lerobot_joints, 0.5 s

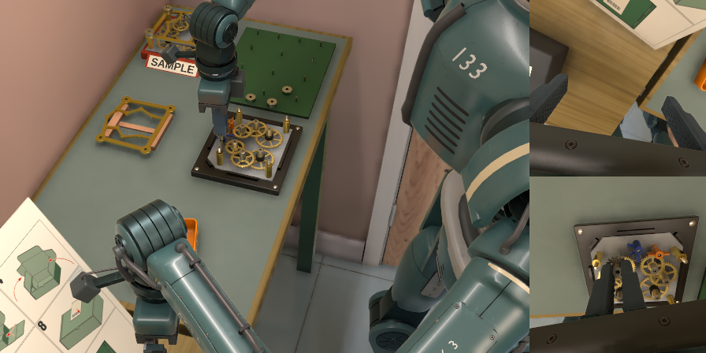R joints 87 53 -112 106 83 -68 60, 421 -248 87, -2 1 -100, -10 -99 -1, 10. L joints 57 42 -61 102 67 -100 51, 456 204 137, 0 0 -100, 0 -100 0, 110. Torso joints 502. Base. Camera 331 665 940, 1 -68 -73, -100 -3 1
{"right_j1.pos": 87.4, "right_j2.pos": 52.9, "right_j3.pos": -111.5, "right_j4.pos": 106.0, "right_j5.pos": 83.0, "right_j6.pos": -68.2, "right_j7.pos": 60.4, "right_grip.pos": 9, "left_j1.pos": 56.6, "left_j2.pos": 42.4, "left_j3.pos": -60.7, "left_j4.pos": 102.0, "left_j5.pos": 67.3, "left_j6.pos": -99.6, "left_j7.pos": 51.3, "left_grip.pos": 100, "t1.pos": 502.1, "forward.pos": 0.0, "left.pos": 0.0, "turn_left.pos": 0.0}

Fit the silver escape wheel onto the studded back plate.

{"right_j1.pos": 86.4, "right_j2.pos": 52.8, "right_j3.pos": -111.8, "right_j4.pos": 105.5, "right_j5.pos": 82.2, "right_j6.pos": -67.3, "right_j7.pos": 60.3, "right_grip.pos": 0, "left_j1.pos": 56.6, "left_j2.pos": 42.4, "left_j3.pos": -60.7, "left_j4.pos": 102.0, "left_j5.pos": 67.3, "left_j6.pos": -99.6, "left_j7.pos": 51.3, "left_grip.pos": 100, "t1.pos": 502.1, "forward.pos": -0.2, "left.pos": 0.0, "turn_left.pos": 0.0}
